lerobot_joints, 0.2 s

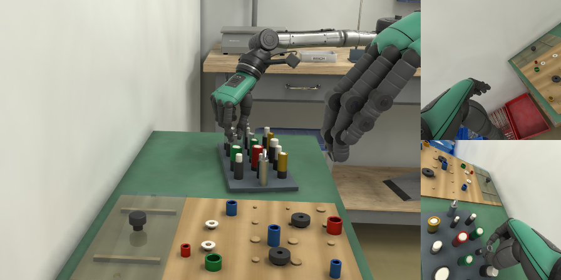R joints 124 75 -111 94 112 -57 -31, 561 -343 898, 0 -2 -100, 72 69 -1, 3, tips 16 34 124, 17 58 125, 6 45 63, -10 43 55, -22 42 51. L joints 107 78 -51 122 88 -99 41, 440 295 1094, 0 1 -100, -100 1 0, 96, tips 15 12 123, 21 -106 124, 4 -106 125, -13 -107 122, -28 -104 102. Torso joints 161. Base. Camera 603 702 1227, 1 -95 -31, -100 -1 1
{"right_j1.pos": 124.4, "right_j2.pos": 75.2, "right_j3.pos": -110.6, "right_j4.pos": 94.2, "right_j5.pos": 112.4, "right_j6.pos": -56.7, "right_j7.pos": -31.3, "right_grip.pos": 3, "right_thumb_x.pos": 15.8, "right_thumb_y.pos": 33.7, "right_thumb_z.pos": 124.2, "right_index_x.pos": 16.9, "right_index_y.pos": 58.0, "right_index_z.pos": 125.2, "right_middle_x.pos": 6.4, "right_middle_y.pos": 45.0, "right_middle_z.pos": 62.6, "right_ring_x.pos": -10.4, "right_ring_y.pos": 43.2, "right_ring_z.pos": 55.5, "right_little_x.pos": -21.9, "right_little_y.pos": 41.8, "right_little_z.pos": 50.7, "left_j1.pos": 107.2, "left_j2.pos": 78.5, "left_j3.pos": -50.9, "left_j4.pos": 122.4, "left_j5.pos": 88.1, "left_j6.pos": -98.9, "left_j7.pos": 41.0, "left_grip.pos": 100, "left_thumb_x.pos": 15.1, "left_thumb_y.pos": 12.0, "left_thumb_z.pos": 123.1, "left_index_x.pos": 21.1, "left_index_y.pos": -105.7, "left_index_z.pos": 124.2, "left_middle_x.pos": 4.0, "left_middle_y.pos": -106.2, "left_middle_z.pos": 125.3, "left_ring_x.pos": -12.5, "left_ring_y.pos": -106.9, "left_ring_z.pos": 121.5, "left_little_x.pos": -28.1, "left_little_y.pos": -104.4, "left_little_z.pos": 102.2, "t1.pos": 161.0, "forward.pos": 0.0, "left.pos": 0.0, "turn_left.pos": 0.0}

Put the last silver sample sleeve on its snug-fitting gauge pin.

{"right_j1.pos": 122.9, "right_j2.pos": 75.3, "right_j3.pos": -110.8, "right_j4.pos": 94.3, "right_j5.pos": 112.2, "right_j6.pos": -55.1, "right_j7.pos": -31.8, "right_grip.pos": 0, "right_thumb_x.pos": 18.0, "right_thumb_y.pos": 47.7, "right_thumb_z.pos": 119.1, "right_index_x.pos": 18.6, "right_index_y.pos": 44.3, "right_index_z.pos": 120.1, "right_middle_x.pos": 6.4, "right_middle_y.pos": 45.0, "right_middle_z.pos": 62.5, "right_ring_x.pos": -10.1, "right_ring_y.pos": 42.7, "right_ring_z.pos": 55.5, "right_little_x.pos": -21.4, "right_little_y.pos": 41.4, "right_little_z.pos": 51.2, "left_j1.pos": 107.2, "left_j2.pos": 78.5, "left_j3.pos": -50.9, "left_j4.pos": 122.4, "left_j5.pos": 88.1, "left_j6.pos": -98.8, "left_j7.pos": 41.0, "left_grip.pos": 100, "left_thumb_x.pos": 15.1, "left_thumb_y.pos": 12.0, "left_thumb_z.pos": 123.1, "left_index_x.pos": 21.1, "left_index_y.pos": -105.7, "left_index_z.pos": 124.2, "left_middle_x.pos": 4.0, "left_middle_y.pos": -106.2, "left_middle_z.pos": 125.3, "left_ring_x.pos": -12.5, "left_ring_y.pos": -106.9, "left_ring_z.pos": 121.5, "left_little_x.pos": -28.1, "left_little_y.pos": -104.4, "left_little_z.pos": 102.2, "t1.pos": 161.0, "forward.pos": 0.0, "left.pos": 0.1, "turn_left.pos": 0.0}
